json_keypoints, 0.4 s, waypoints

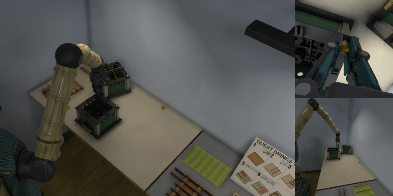R 694 -409 959, 0 0 -100, 75 -66 0, 14. Base. Camera -675 -595 2332, 69 -7 -72, -2 -100 8
{"arm": {"points": [693.8, -409.3, 1079.3, 681.2, -397.8, 959.3, 706.9, -420.4, 959.3]}, "base": [0.0, 0.0, 0.000]}

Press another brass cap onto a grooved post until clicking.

{"arm": {"points": [694.1, -409.8, 1066.9, 686.5, -402.1, 946.9, 701.7, -415.4, 946.8]}, "base": [0.1, -0.1, 0.001]}
